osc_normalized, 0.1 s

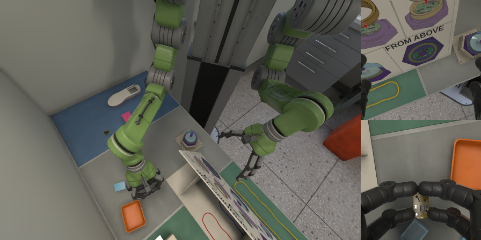R 520 -139 862, 27 30 -91, 70 -71 -2, 0, tips 18 -10 128, 18 5 127, -18 15 131, -18 -15 131. L 370 112 1007, 19 -36 -91, -87 -50 1, 126, tips 18 74 147, 18 -74 147, -18 -74 147, -18 74 147. Base. Camera 623 -63 1553, -52 -4 -85, -23 97 9

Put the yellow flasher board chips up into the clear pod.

[-0.007, -0.020, -0.009, -0.009, 0.015, -0.110, 1.00, 0.000, 0.000, 0.000, 0.000, 0.000, 0.000, 0.000, 0.000, 0.000, 0.000, 0.000, 0.000, 0.000, 0.000, 0.000, 0.000, 0.000, 0.000, -1.00, 0.000, 0.000, 0.000, 0.000, 0.000, 0.000, 0.000, 0.000, 0.000, 0.000, 0.000, 0.000, 0.000, 0.000, 0.000]
